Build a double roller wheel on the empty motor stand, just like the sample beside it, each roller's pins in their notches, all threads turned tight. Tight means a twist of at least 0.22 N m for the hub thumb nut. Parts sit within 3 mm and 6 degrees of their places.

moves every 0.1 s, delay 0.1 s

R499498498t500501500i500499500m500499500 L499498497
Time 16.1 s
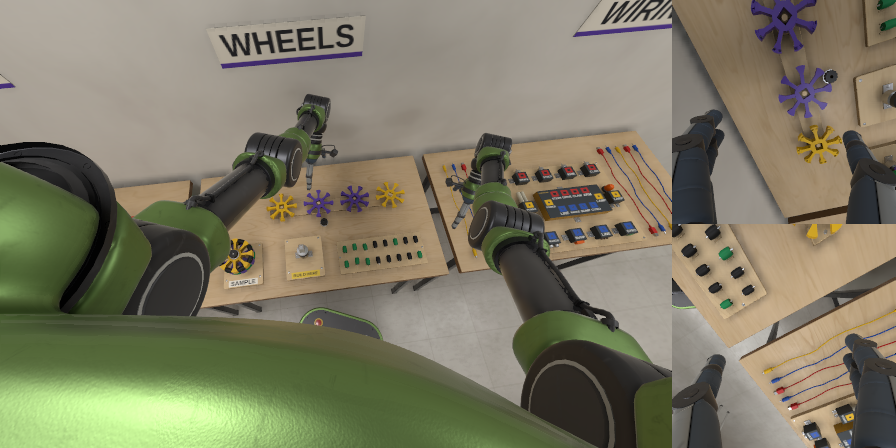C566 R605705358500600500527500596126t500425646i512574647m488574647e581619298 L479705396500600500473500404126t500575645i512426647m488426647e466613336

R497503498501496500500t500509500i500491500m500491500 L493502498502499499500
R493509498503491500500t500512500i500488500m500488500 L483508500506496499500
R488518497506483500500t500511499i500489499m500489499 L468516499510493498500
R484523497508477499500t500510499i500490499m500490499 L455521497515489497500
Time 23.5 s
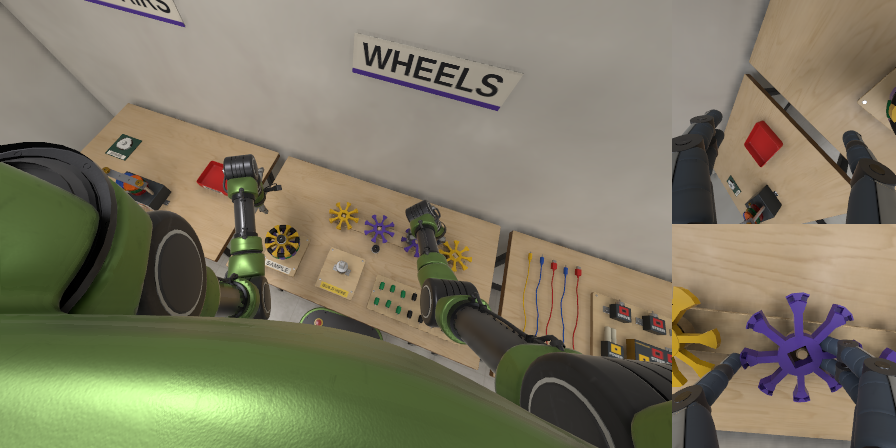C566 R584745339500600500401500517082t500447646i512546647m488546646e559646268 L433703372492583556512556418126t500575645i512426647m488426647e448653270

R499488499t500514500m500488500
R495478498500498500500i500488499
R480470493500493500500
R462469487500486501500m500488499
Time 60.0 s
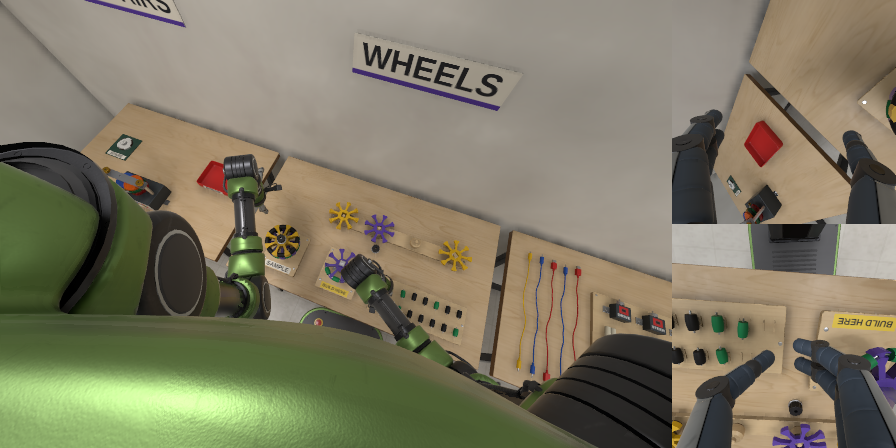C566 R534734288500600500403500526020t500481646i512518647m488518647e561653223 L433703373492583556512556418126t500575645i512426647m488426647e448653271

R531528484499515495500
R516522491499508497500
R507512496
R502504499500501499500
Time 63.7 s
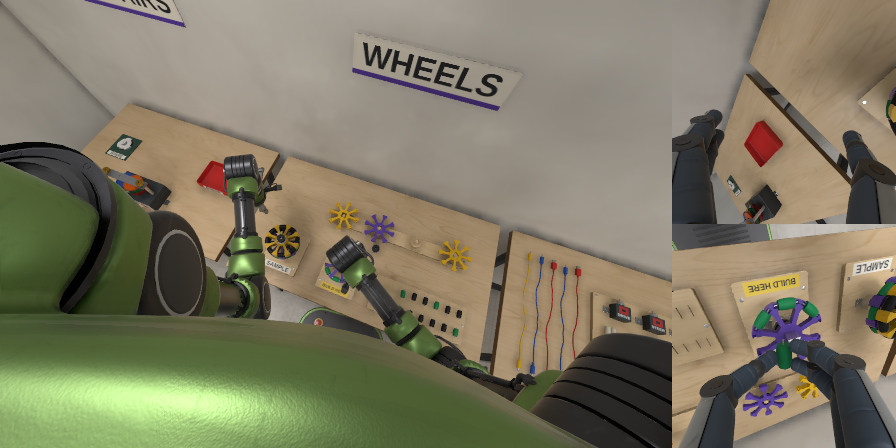C566 R507717308482595525413472540012t500485645i512514646m488513647e556653231 L433703373492583556512556418126t500575645i512426647m488426647e448653271

R456525528499500487500
R468530519494500480500
R479527512491500477500
R489519505491500478500
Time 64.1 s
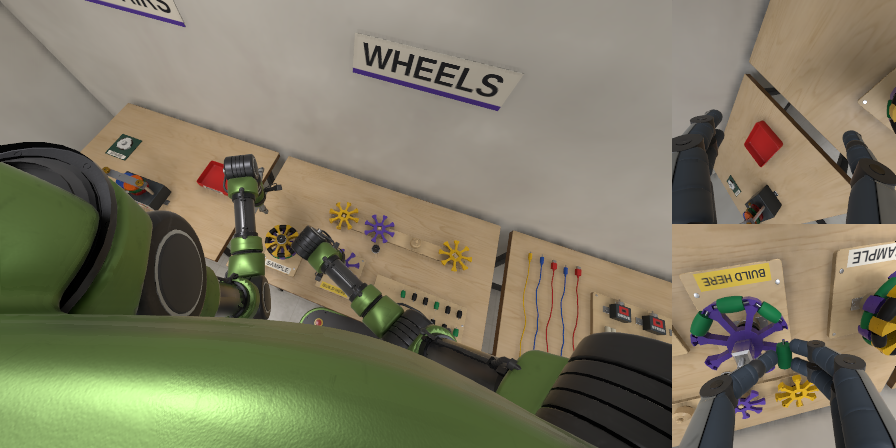C566 R493726318498597523409489541012t500485645i512514646m488513647e539650249 L433703373492583555512556418126t500575645i512426647m488426647e448653270

R496512501493500483500
R500506498495500490500
R502502498498500495500
hold
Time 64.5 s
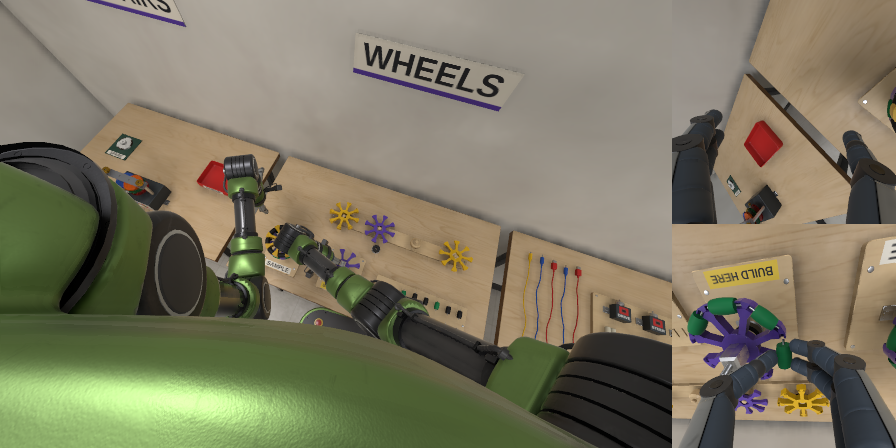C566 R492730318517597515409510541012t500485645i512514646m488513647e524642262 L434703372492583555512556418126t500575645i512426647m488426647e449653270

hold
hold
R500500499
R500501499500498501500
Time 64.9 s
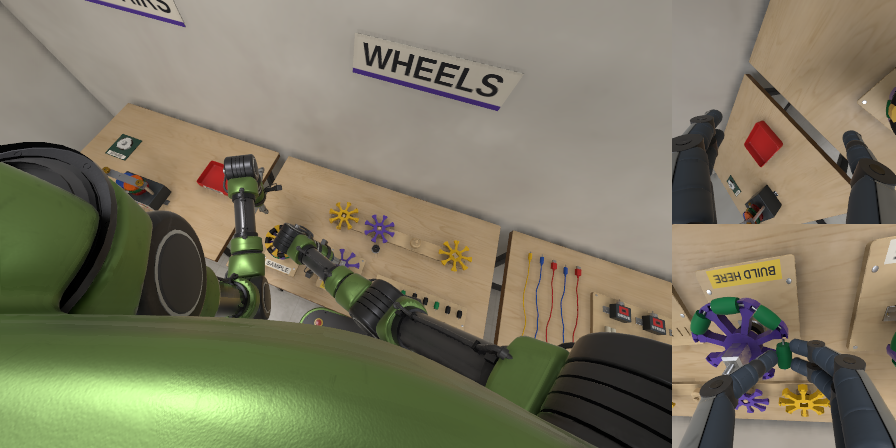C566 R492730318518597515409511541012t500485645i512514646m488513647e522641263 L433703372492583556512556418126t500575645i512426647m488426647e448653270

R501502500499495501500
R501503499
R501503499
R501503498
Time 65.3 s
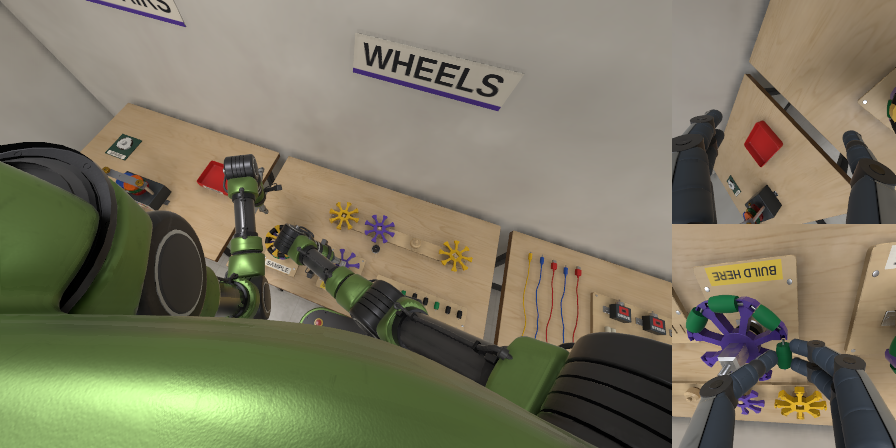C566 R492731318517598515408510537012t500485645i512514646m488513647e523641263 L433703372492583556512556418126t500575645i512426647m488426647e449653270

R500503498
R500503499497500501500
R501503500493500503500
R501503501490500504500
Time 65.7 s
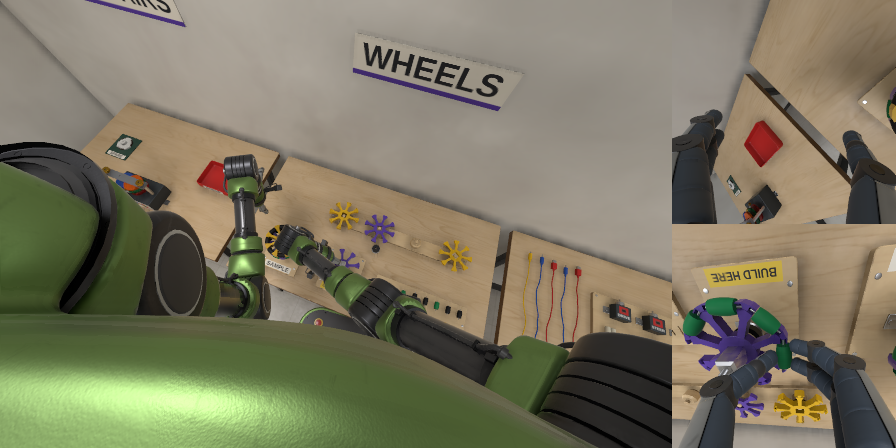C566 R492733318516598513407511536012t500485645i512514646m488513647e522641264 L433703372492583556512556418126t500575645i512426647m488426647e449653270

R502503501489500505500
R502503501489500504500
R502502502490500504500
hold
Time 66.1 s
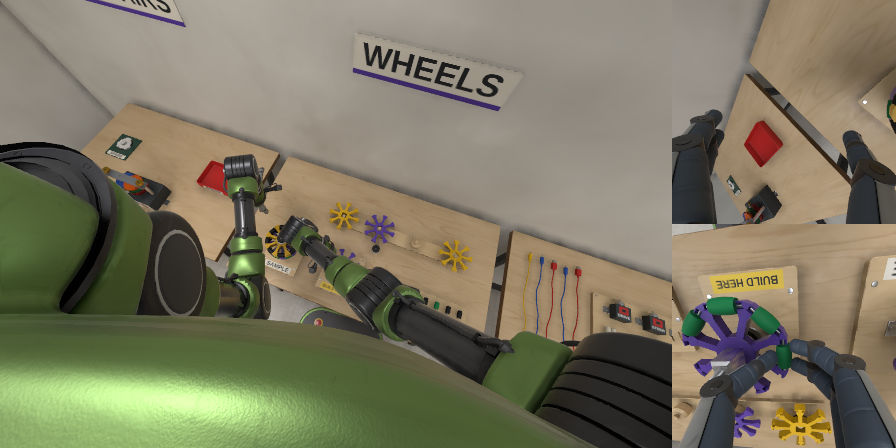C566 R492734319511599500407510535012t500485645i512514646m488513647e521638269 L433703372492583555512556418126t500575645i512426647m488426647e448653270

R501500500
hold
hold
hold
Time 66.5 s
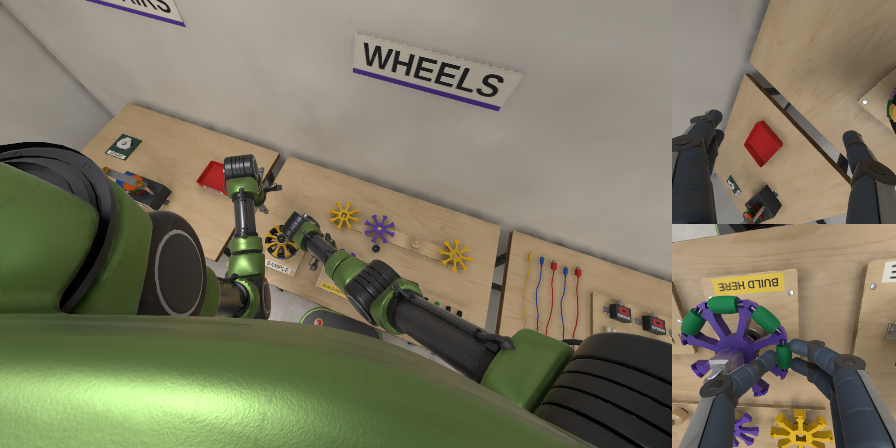C566 R492734319509599496407510535012t500485645i512514646m488513647e520636272 L433703372492583555512556418126t500575645i512426647m488426647e449653270

hold
Rt500504499i500496499m500496499
Rt500501500i500499500m500499500
Rt500499500i500501500m500501500
Rt500498500i500503500m500503500
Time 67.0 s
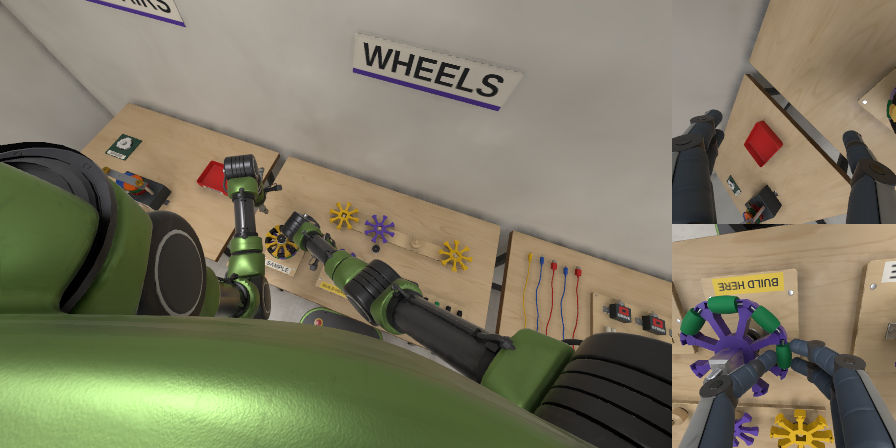C566 R492734319509599496407510535013t500484646i512515647m488514647e519636272 L433703372492583555512556418126t500575645i512426647m488426647e449653270

Rt500498500i500503500
hold
hold
Rt500499500m500502500
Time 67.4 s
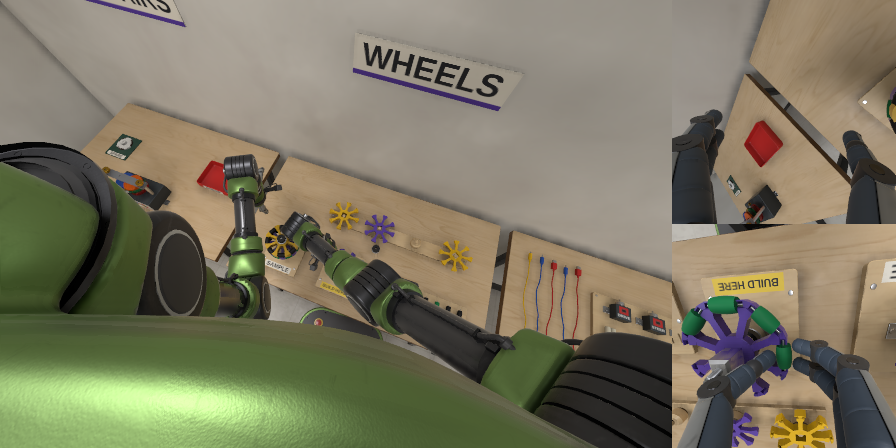C566 R492734319509599496407510535018t500482646i512518647m488517647e519636272 L433703372492583555512556418126t500575645i512426647m488426647e449653270

R500497499501500503500
R501491498503500508500
R504484497505500514500t500499500
R508477495507500520500
R512472494508500523500
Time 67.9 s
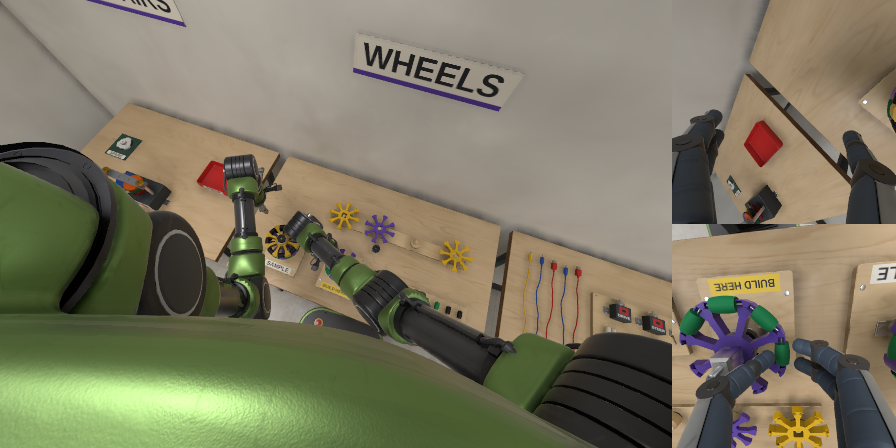C566 R492732319502600499406502535020t500481646i512518647m488518647e527641266 L434703372492583555512556418126t500575645i512426647m488426647e449653270

R522464490508499523500
R532458486508499520500
R546462480506499514500
R556472476503498508500
